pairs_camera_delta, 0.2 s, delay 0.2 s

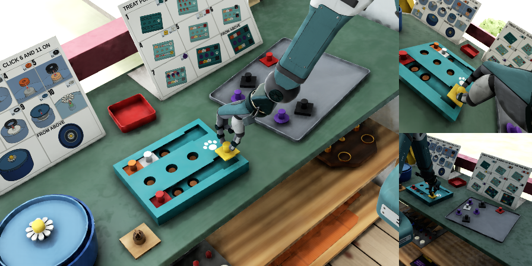R 70 24 1258, -10 83 55, -67 -46 58, 7, tips 15 32 124, 15 63 125, 6 44 68. Camera 1785, -9 -72 -68

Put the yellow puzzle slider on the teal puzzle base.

position x=-6 y=+13 z=-2 rotation rx=-0.5 ry=-0.7 rz=-0.4 grip=-7 thumb thumb_x=+0 thumb_y=+3 thumb_z=-1 index index_x=+0 index_y=-3 index_z=-1 middle middle_x=+0 middle_y=+0 middle_z=+0
